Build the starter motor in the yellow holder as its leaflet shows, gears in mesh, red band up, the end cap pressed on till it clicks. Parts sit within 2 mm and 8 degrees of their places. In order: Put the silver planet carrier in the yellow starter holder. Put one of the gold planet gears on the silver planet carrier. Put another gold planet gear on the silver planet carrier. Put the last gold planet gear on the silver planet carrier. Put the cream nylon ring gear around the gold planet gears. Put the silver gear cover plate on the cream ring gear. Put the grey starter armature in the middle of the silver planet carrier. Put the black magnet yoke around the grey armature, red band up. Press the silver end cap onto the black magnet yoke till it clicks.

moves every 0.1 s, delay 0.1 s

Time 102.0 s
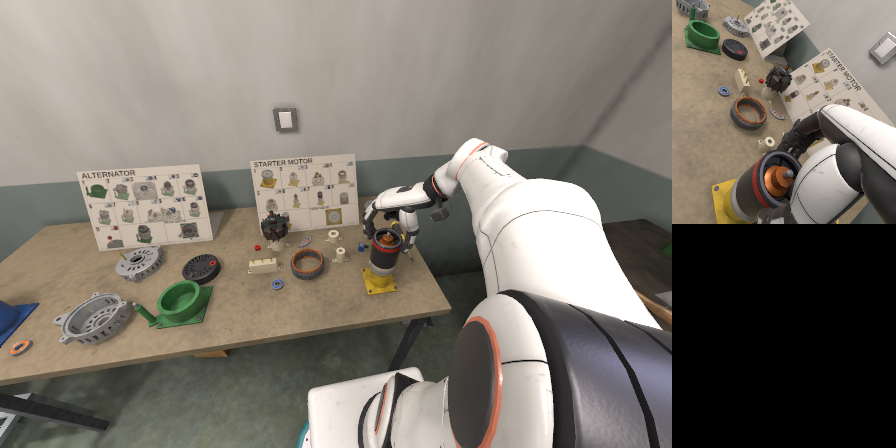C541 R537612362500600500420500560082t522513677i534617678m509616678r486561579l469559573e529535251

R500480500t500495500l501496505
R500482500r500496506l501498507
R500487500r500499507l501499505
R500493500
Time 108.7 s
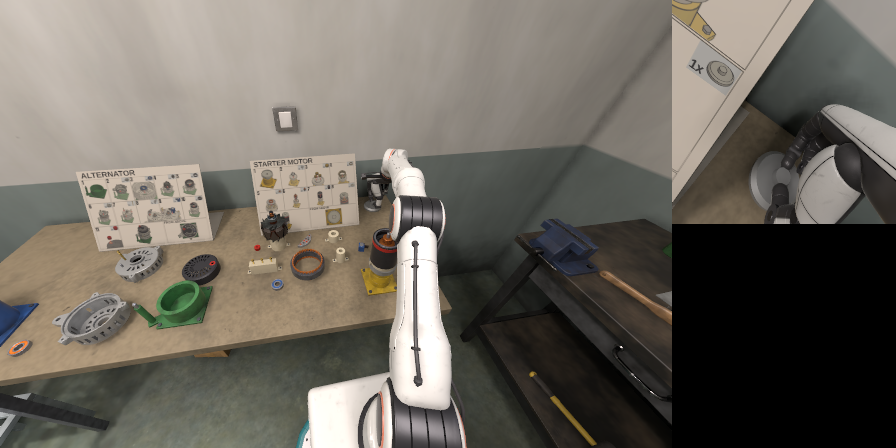C541 R545659466502600492483508598011t524540655i525583657m509562606r486557594l470556585e543578338

Rt501514495i502488494r500500496
Rm500500495r500500496l501501496
Rt501509497i502491496m500500495r500500496l501501496
Rt501505499i501494498r500500496
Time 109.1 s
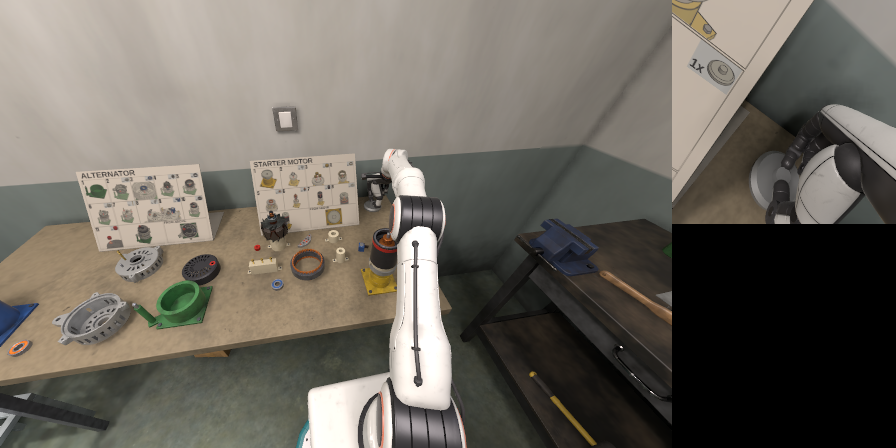C541 R545659466502600492483508598007t524544654i526583656m509562599r486557588l470557579e543577338

Rm500500496r500501496l500501497
R500496499t500506498i501493497m500500496r500501496l500501497
R500490499t500508498i501492496m500500496r500501496l500501497
R500481493500499500500t500506498i501494496m500500496r499501496l500501497
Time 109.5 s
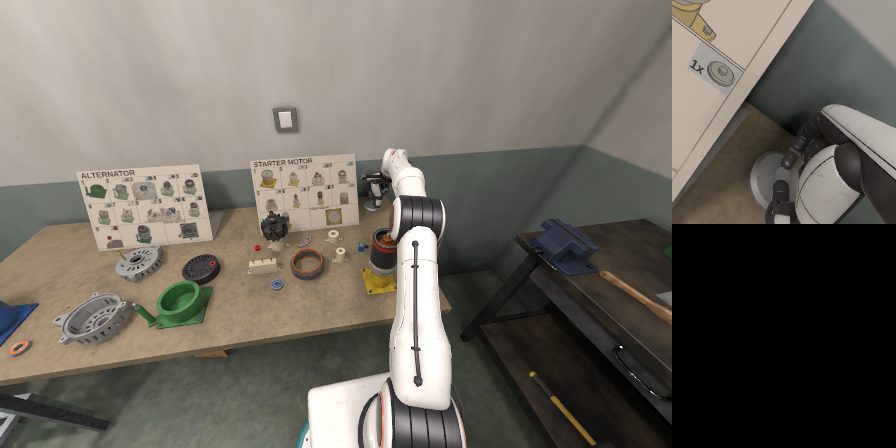C541 R545657466502600492483509598007t524544654i526582657m509562593r486558583l470558575e543577338

R499473483500497500500t501506498i501493496m500501497l500501497
R498467472500495500500t501508497i501492496m500501497r499502498
R497466462500493500500t501509496i502491495m500502498l500501499
R497467456500493500500t501511495i502490494r500502499
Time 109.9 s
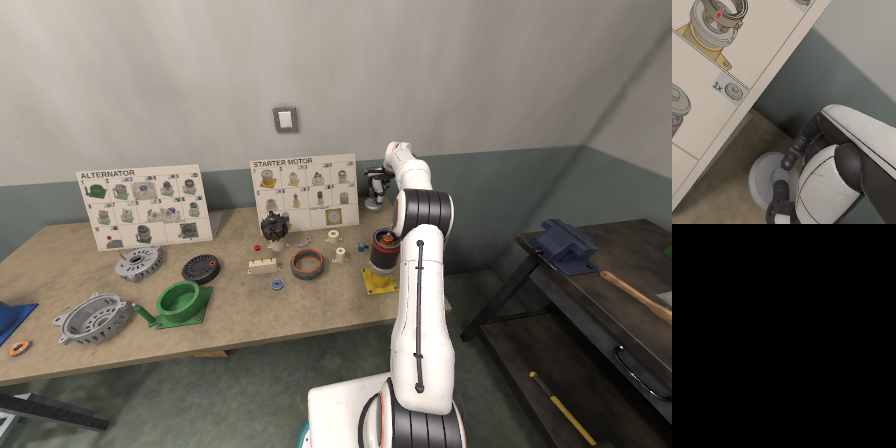C541 R544647458503600492477508597007t524544655i526582656m509563590r486559580l469559573e542564328

R497468453499492501500t501512495i502489494r500502499
R497469454498492501500t501513494i502488493
R497470454498492500500t502515494i503486493
R497469453498492500500
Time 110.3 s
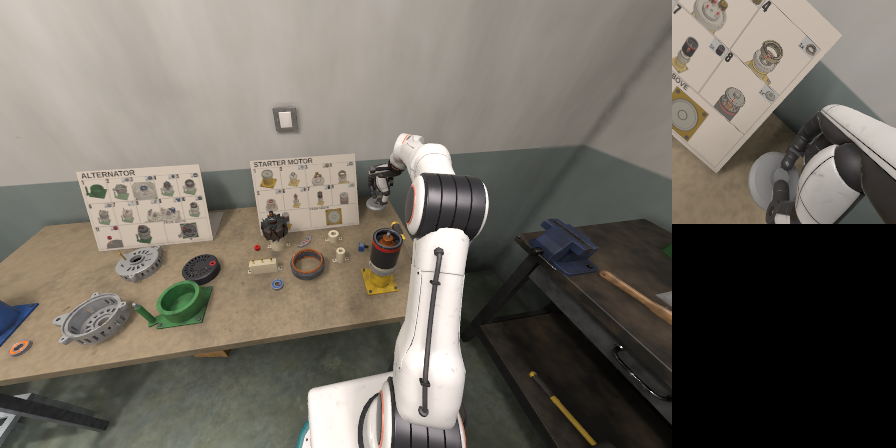C541 R543634438504600494466507594008t524544655i526582656m509564589r486561580l469560572e541548310

R497469453498492500500
R497469453498492501500
R496469453498492501500
R496469454498492500500
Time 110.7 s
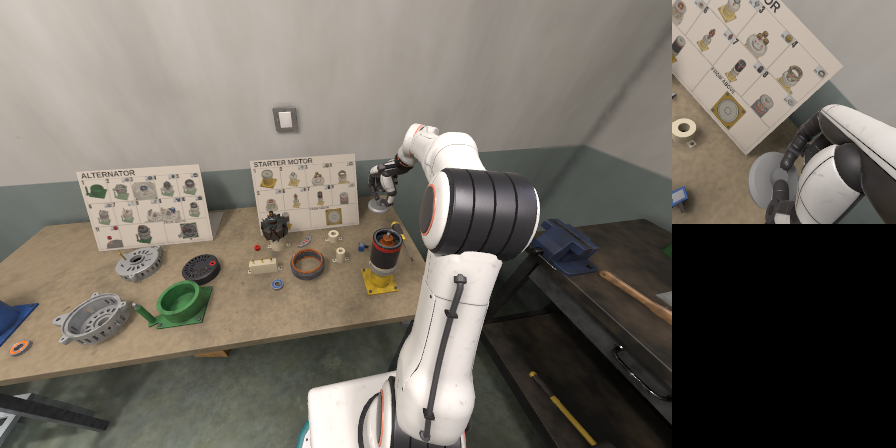C541 R542620416505600494455507589007t525544655i526582657m509564589r486561580l469560572e539539292

R497469453498492500500
R497469453498492500500
R497470454498492500500
R497470454497492501500
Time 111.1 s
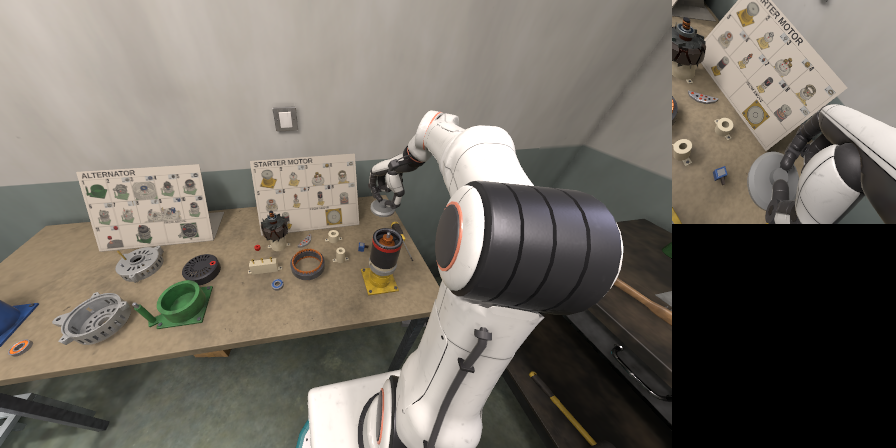C541 R540608397507600496445507583007t525544655i526582657m509564589r486561580l469560572e537535274

R497470453497492501500
R497472453498492500500
R497476451498491500500
R497484452497491500500
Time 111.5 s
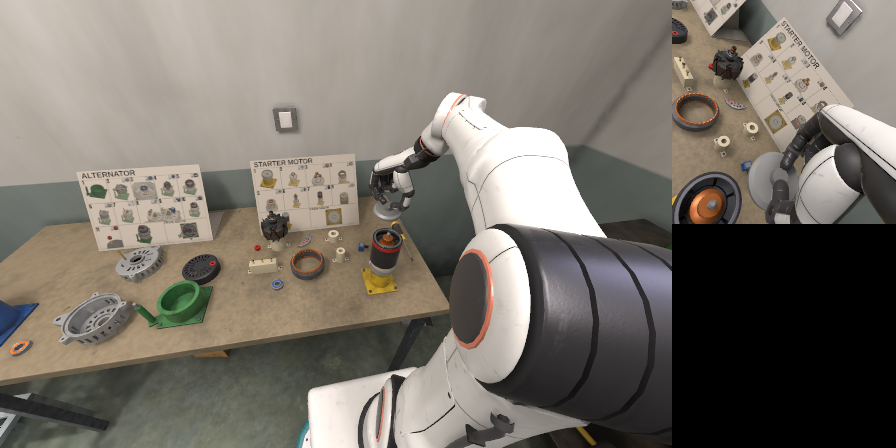C541 R539598379507600496436508577007t525544655i526582657m509564589r486561580l469560572e533534258

R497494457497493500500
R498503469497495500500
R499509484498497501500
R500510495
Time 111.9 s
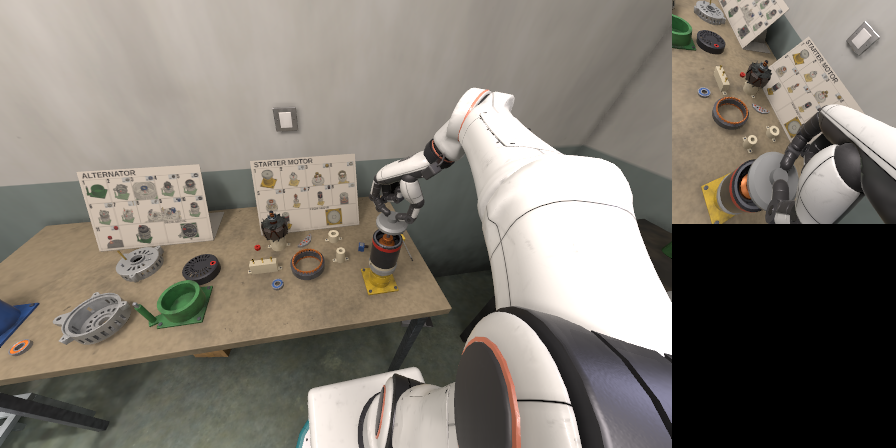C541 R538598363508600496429508570007t525544655i526582657m509564589r486561580l469560572e529535248

hold
hold
hold
R500500500499500500500
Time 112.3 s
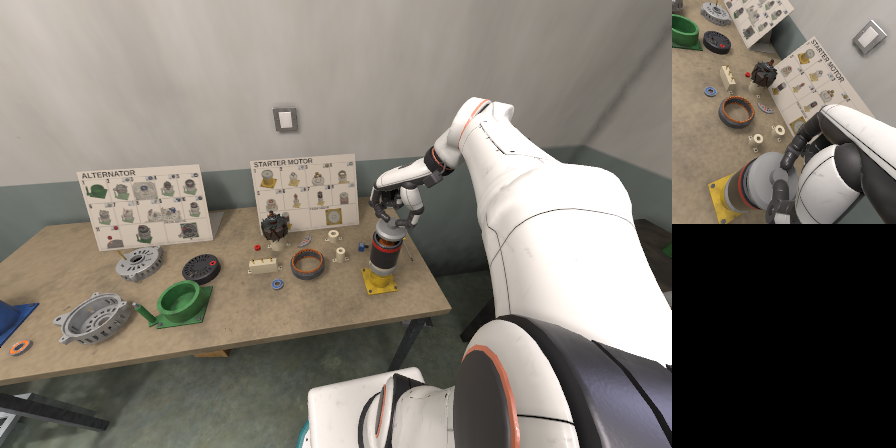C541 R538599363507600495429509570007t525544655i526582657m509564589r486561580l469560572e529535248

R499501501498500500500
R498502502
R498502502498500499500
R499503501
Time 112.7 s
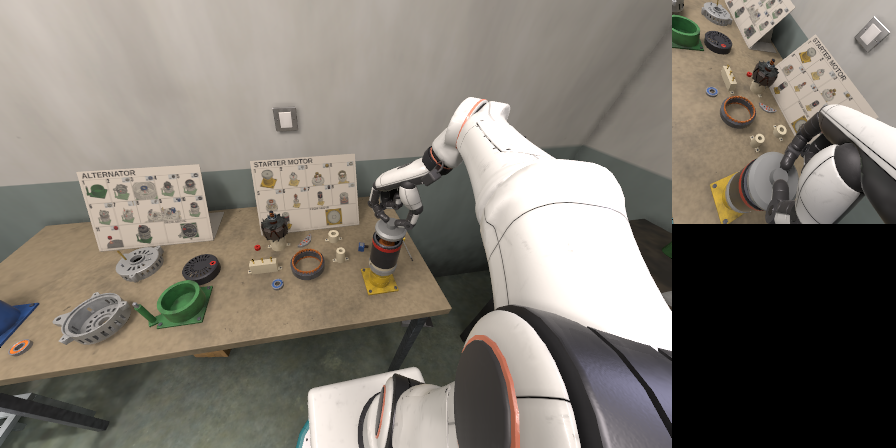C541 R538600363508599492429511570007t525544655i526582657m509564589r486561580l469560572e530535250

R499504501
R500504500
R500504500
R500505500
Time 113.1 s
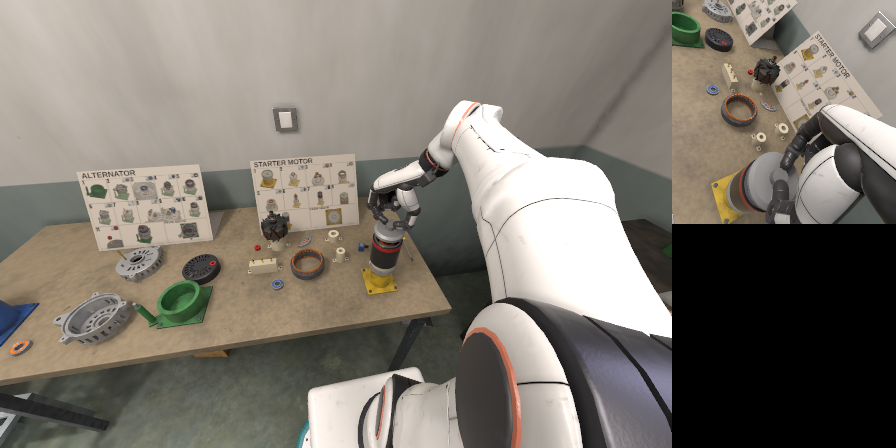C541 R538602363508599492429512569007t525544655i526582657m509564589r486561580l469560572e530535251

R500505499
R500504499
R501504500
R501505500
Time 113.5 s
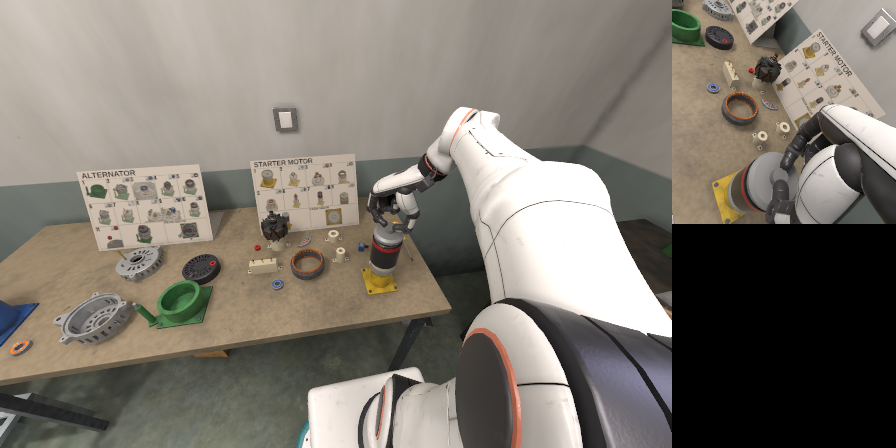C541 R537605363508599492429512569007t525544655i526582657m509564589r486561580l469560572e530535251

R500505500
R500505499
R500505499
R500505500
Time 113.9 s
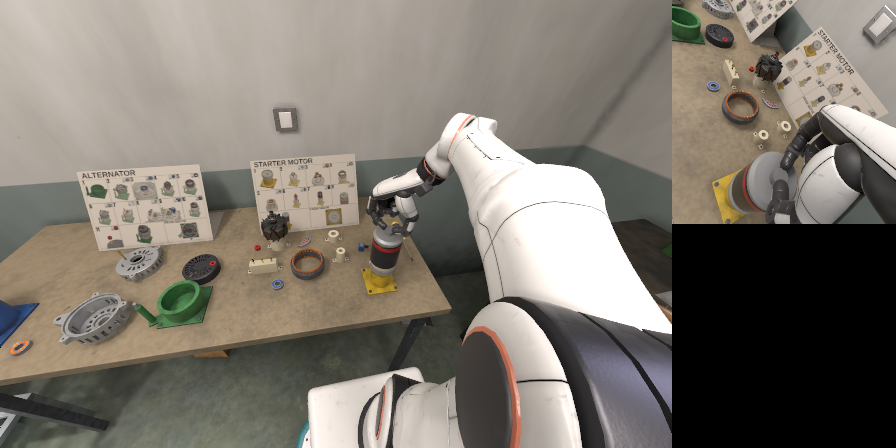C541 R538607364508599492429512570007t525544655i526582657m509564589r486561580l469560572e530535251

R500507500
R501509500
R501511499t502516494i502487494
R501511500
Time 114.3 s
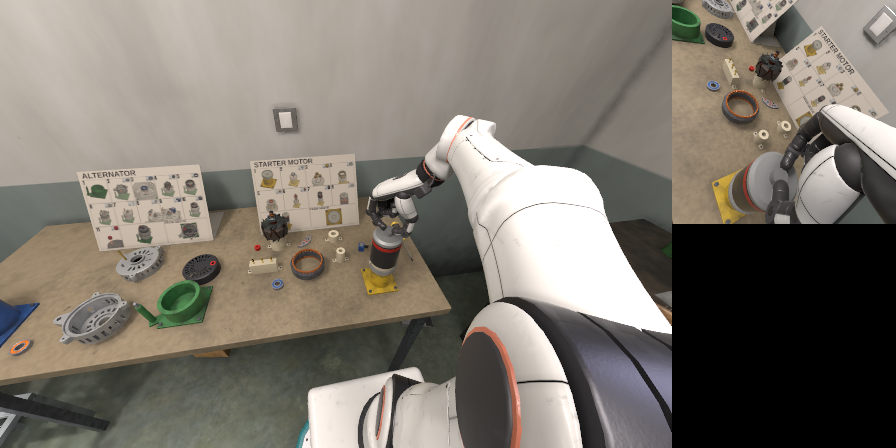C541 R537607364508599492429511570008t525544654i527582656m509564589r486561580l469560572e530535251

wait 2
R501508499
R501505499
R501502500
R501498500
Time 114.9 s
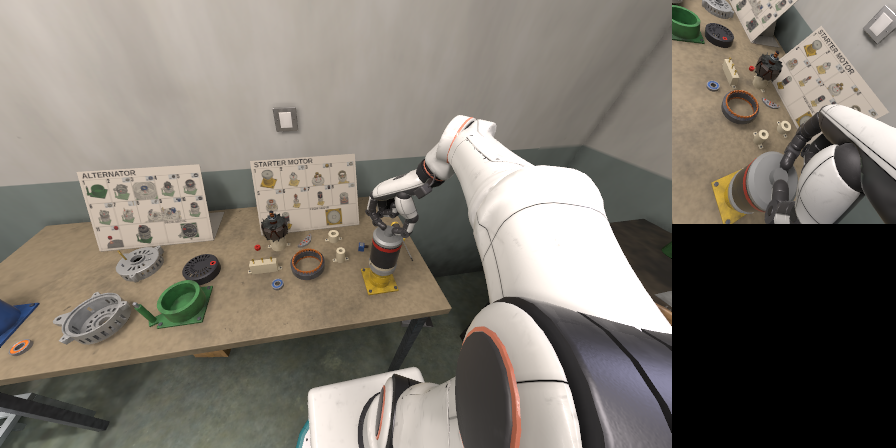C541 R538607364508599492429512570008t525544655i527582657m509564589r486561580l469560572e530535251

R500496500
R500494500t500515493i501486492
R500494500
hold
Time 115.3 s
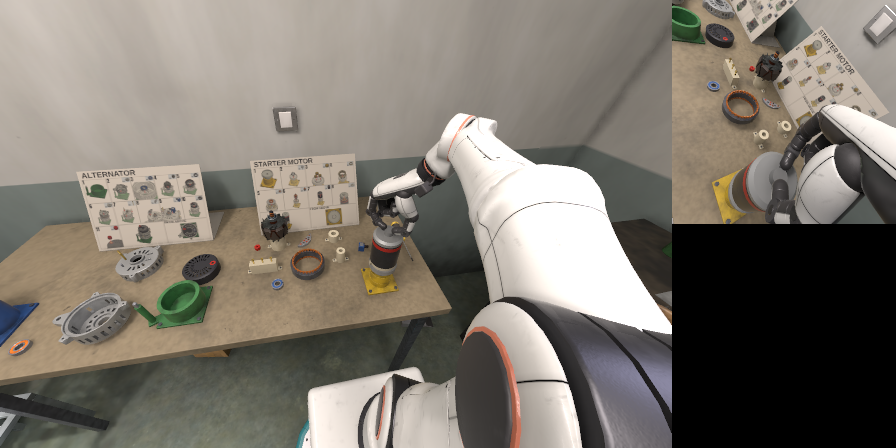C541 R538607363508599492429512569007t524545656i525582658m509564589r486561580l469560572e530535251

hold
hold
R500496500t501508496i502493496
R500497500t501500500i500499500
Rt500499500i500501500
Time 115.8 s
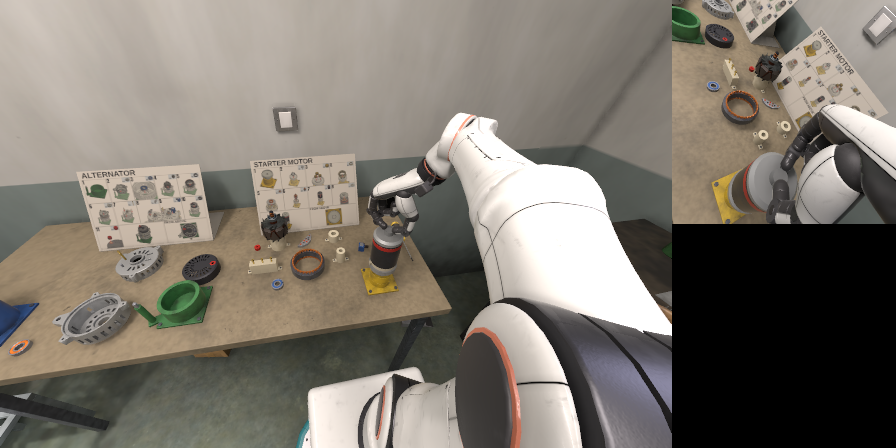C541 R538606364508599492429511570007t524545656i526582658m509564589r486561580l469560572e530535251

R500498499t499498500i499503501
R500496499t500496499i499508500m500499505r500499502l501498503
R501489499t500492499i499511499m500499508r500495505l500498504
R501479500t500496499m500499508r500497509l501497508
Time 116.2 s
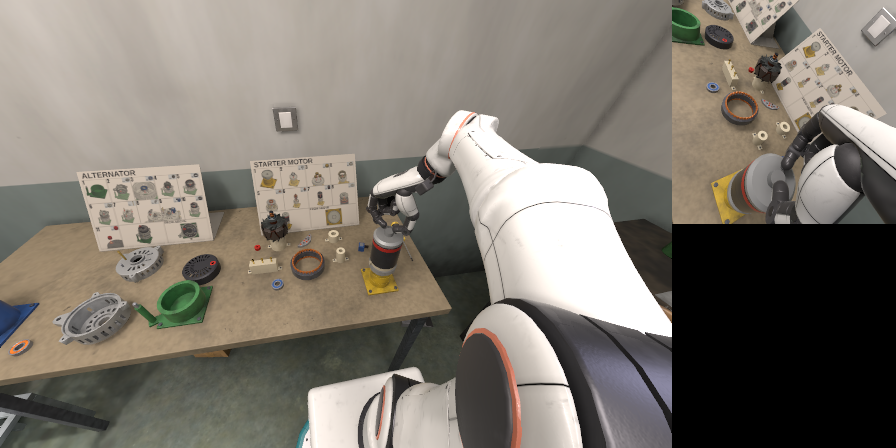C541 R537604363508599492429511570012t524542656i525586658m509563592r486560581l469558574e530535251

R500471500t500499499m500500509r500499505l500499505
R500467500m500499508r500500503
R500469500r500500503l500500502
R501476500t500501500m500500503l501500502
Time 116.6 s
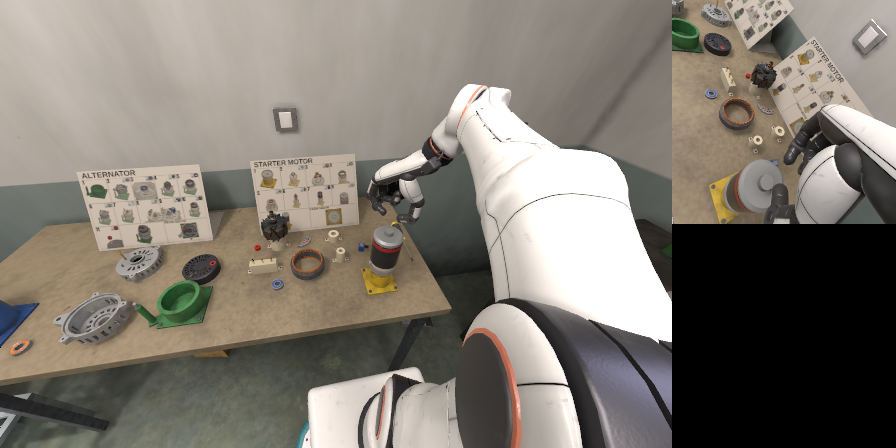C541 R538592364508599492429511570017t524539654i524593657m509562603r486557588l469557580e530535251

R500484500r500500503l501500502
R501492500r500500503l501500502
Rr500500503l500500502
Rl500499502
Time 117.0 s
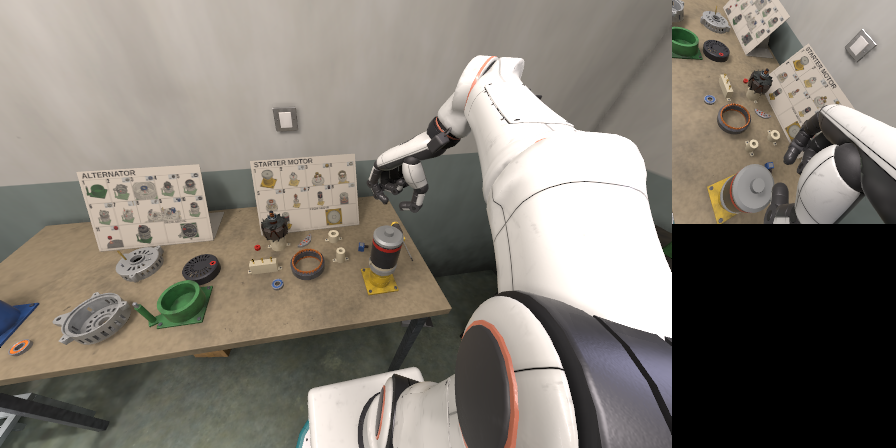C541 R538586363508599492429511570017t524540654i524594657m509562605r486557592l470556583e531535252

R500500499
Rl501499501
hold
hold
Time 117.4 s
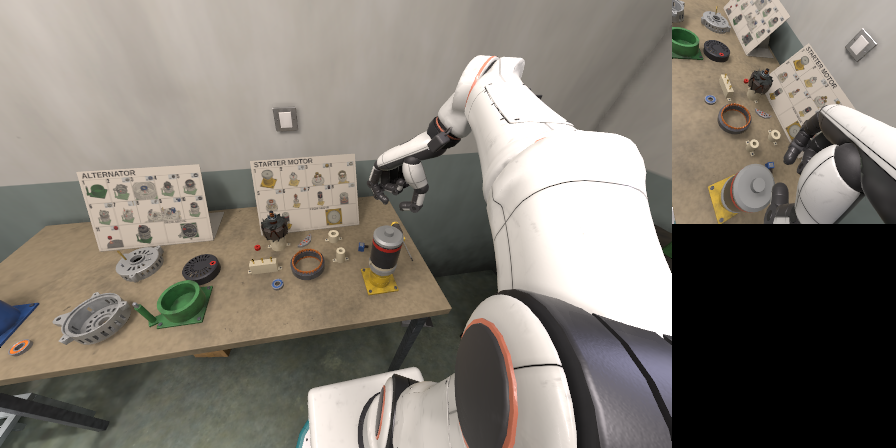C541 R538586363508599492429512569017t524540654i524594657m509562605r486557593l470555585e531535252

hold
hold
hold
hold
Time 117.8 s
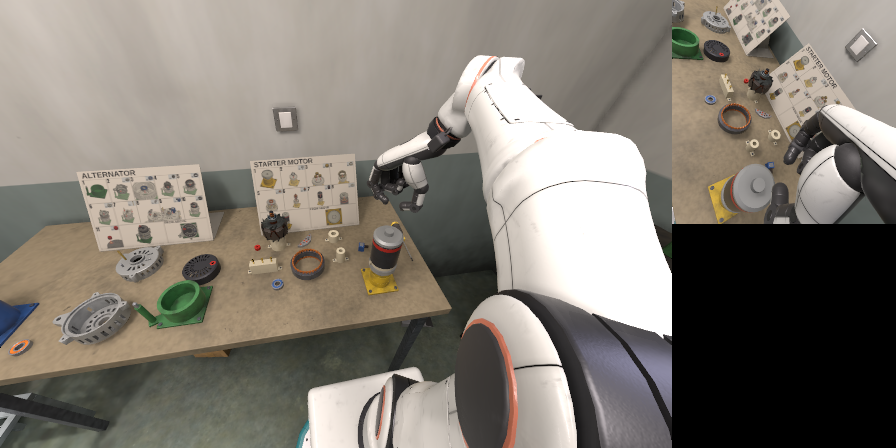C541 R538586363508599492429512569017t524540654i524594657m509562605r486557594l470555585e531535252

done
